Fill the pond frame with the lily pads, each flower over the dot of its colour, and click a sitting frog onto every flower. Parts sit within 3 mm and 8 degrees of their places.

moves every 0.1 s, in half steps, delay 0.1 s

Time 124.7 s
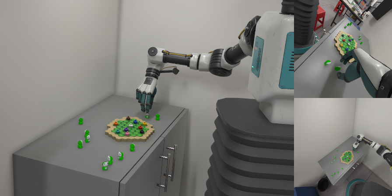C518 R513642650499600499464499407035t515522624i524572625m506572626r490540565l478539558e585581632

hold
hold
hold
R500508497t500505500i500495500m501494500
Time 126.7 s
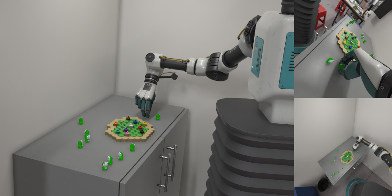C518 R512648649500600500465500406008t515534624i523559626m506556625r490540561l479540556e582584629

R463450415
R453460395t502514496r500501497l500500498
R449478390500502500500
R459494411r500501498l500501498
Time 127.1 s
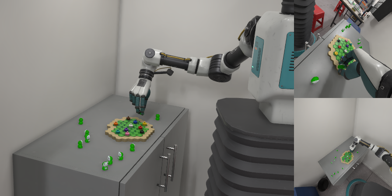C518 R505640632500600500465500406008t515534624i524559626m506556625r490541559l478541553e585586629

R473500441
R488502474
R498500491r500501499l500500499
hold
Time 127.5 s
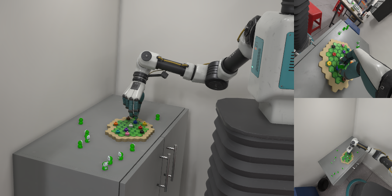C518 R499641622500600500464500407008t515534624i524559626m506556625r490541557l478542552e581592623

R503496497
hold
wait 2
R500498497
R500502497
